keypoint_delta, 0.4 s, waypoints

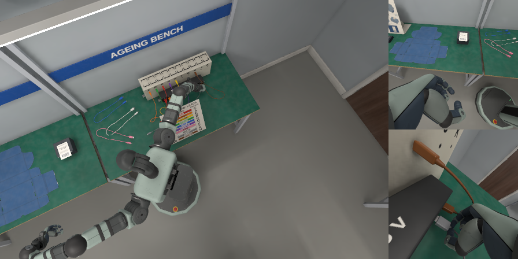R 81 1689 871, -18 97 15, 94 12 32, 0, tips 13 30 91, 16 44 92, 6 38 53, -8 36 48. L -694 1377 -144, 68 70 22, 71 -56 -42, 9, tips 14 -24 90, 14 -55 92, 5 -36 62, -9 -34 55. Base. Camera 2523, 2 95 30, 100 -2 0

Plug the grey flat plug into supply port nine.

R490498512495499499503500502t503511494i502490494m500500500r500500499 L500500500495503504501498499t500500500i500500500m500500500r500500500 B500500500
